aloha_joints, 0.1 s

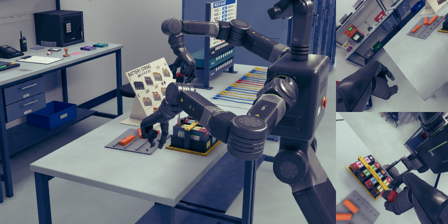R joints 111 14 -98 64 121 -111 -143, 490 -92 309, 30 8 -95, -92 -24 -31, 38, tips 15 20 124, 24 73 125, 7 73 125, -10 40 66, -21 39 59. L joints 134 96 -127 128 76 -65 26, 366 372 201, 0 0 -100, -99 17 0, 6, tips 16 -32 124, 16 -62 126, 6 -43 74, -10 -40 66, -22 -39 59. Torso joints 373. Base. Camera -306 1658 792, 42 -85 -31, -90 -44 0
[2.346, 1.679, -2.212, 2.237, 1.319, -1.131, 0.461, 0.06, 0.016, -0.032, 0.124, 0.016, -0.062, 0.126, 0.006, -0.043, 0.074, -0.010, -0.040, 0.066, -0.022, -0.039, 0.059, 1.940, 0.252, -1.718, 1.116, 2.111, -1.945, -2.499, 0.39, 0.015, 0.020, 0.124, 0.024, 0.073, 0.125, 0.007, 0.073, 0.125, -0.010, 0.040, 0.066, -0.021, 0.039, 0.059, 0.373, 0.000, 0.000, 0.000]

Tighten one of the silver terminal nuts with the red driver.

[2.346, 1.680, -2.212, 2.236, 1.319, -1.131, 0.460, 0.06, 0.015, -0.032, 0.124, 0.016, -0.062, 0.126, 0.006, -0.043, 0.074, -0.010, -0.040, 0.066, -0.021, -0.039, 0.059, 1.939, 0.249, -1.718, 1.114, 2.112, -1.944, -2.492, 0.39, 0.015, 0.020, 0.124, 0.024, 0.073, 0.125, 0.007, 0.073, 0.125, -0.010, 0.040, 0.065, -0.021, 0.039, 0.059, 0.373, 0.000, 0.000, 0.000]
